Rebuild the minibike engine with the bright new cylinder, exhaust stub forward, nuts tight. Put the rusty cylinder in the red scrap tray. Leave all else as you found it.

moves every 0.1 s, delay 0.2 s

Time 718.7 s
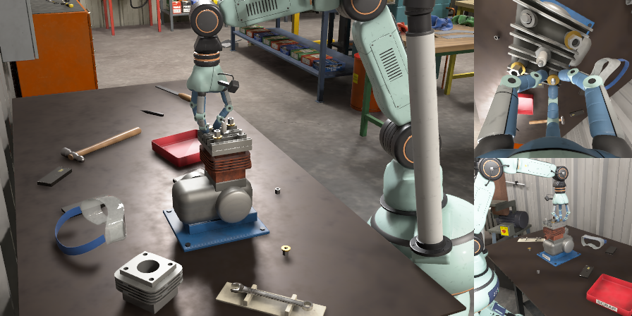C525 R480616554499600501403499477021t500481646i516509646m484509647e567543562

Rt500502498i497498498m504497497
Rt500503497i495497497m506496496
Rt500503498
Rm505498498
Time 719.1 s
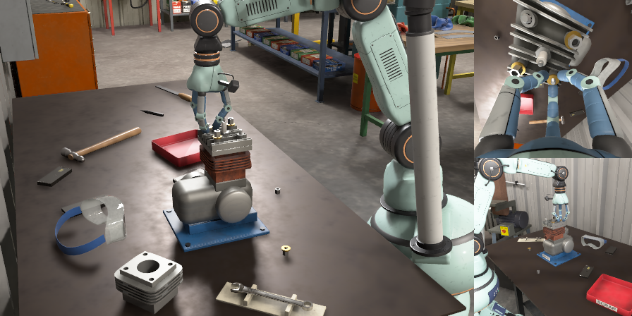C525 R480616554499600501403499477018t500483647i515508647m486508647e567543562

hold
hold
R500494500
R500487500
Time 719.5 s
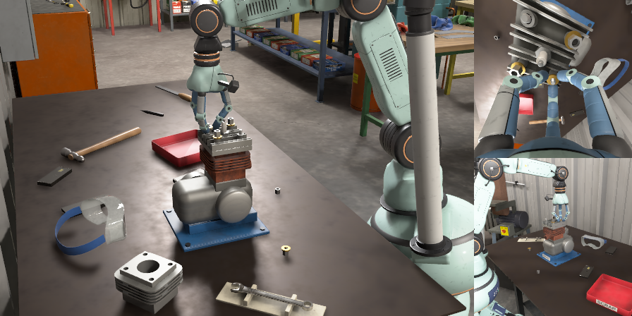C525 R480616554499600501403499477017t500483646i515508646m486508647e567543562

R501478501
R504472503
R519478513
R535489525
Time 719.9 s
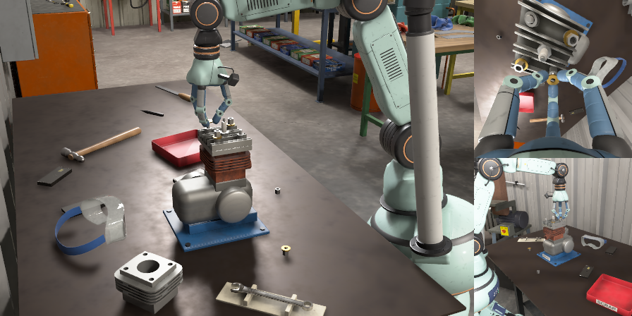C525 R481609555499600501403499477017t500483646i515508646m486508647e568543563

R545498531
R545504531
R544510531
R542515529
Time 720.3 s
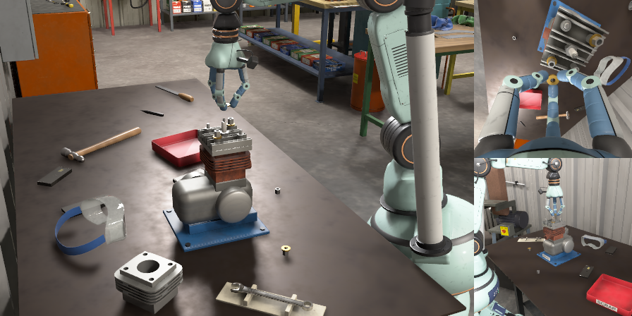C525 R493605563498600500403499477017t500483646i515508646m486508647e581539565

R538525526
R531536521
R522546516
R515551511
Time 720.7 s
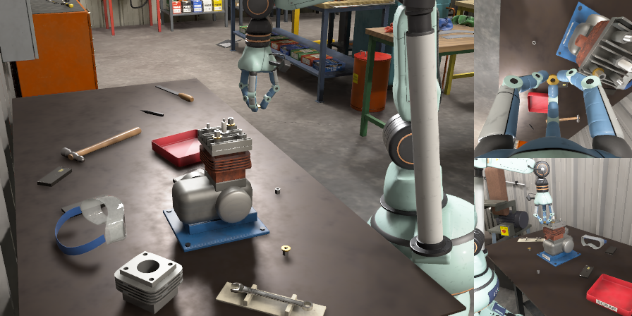C525 R512612576498600500403499477017t500483646i515508646m486508647e598536564

R513553509
R512554508
R512553508
R511552508
